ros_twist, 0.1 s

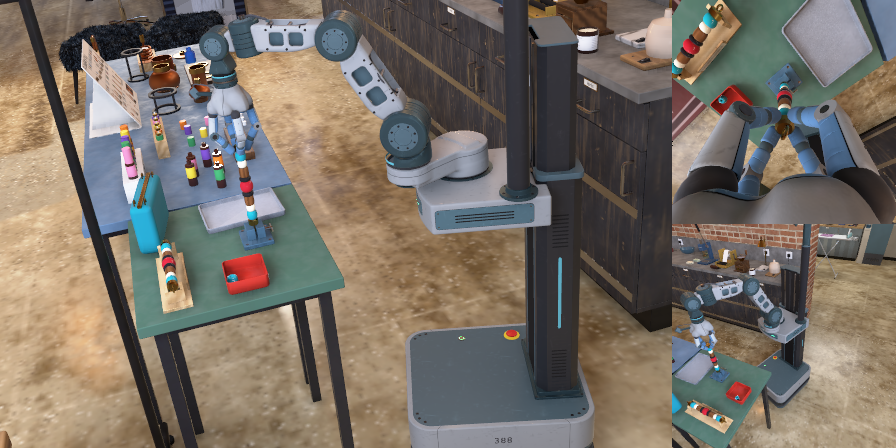R 606 47 268, -1 0 -100, -92 -40 0, 20, tips 0 -18 157, 20 0 157, 0 20 158, -19 0 158. Base. Camera 173 1872 1013, 10 -87 -47, -99 -5 -12

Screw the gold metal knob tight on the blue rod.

twist: {linear: {x: 0.000, y: 0.000, z: 0.000}, angular: {x: 0.00, y: 0.00, z: 0.48}}
gripper: {position: 0.019}
thumb: {thumb_x: 0.000, thumb_y: -0.035, thumb_z: 0.015}
index: {index_x: 0.045, index_y: 0.000, index_z: 0.015}
middle: {middle_x: 0.005, middle_y: 0.055, middle_z: 0.020}
ring: {ring_x: -0.055, ring_y: 0.000, ring_z: 0.020}
cmd_vel: {linear: {x: 0.000, y: 0.000}, angular: {z: 0.00}}
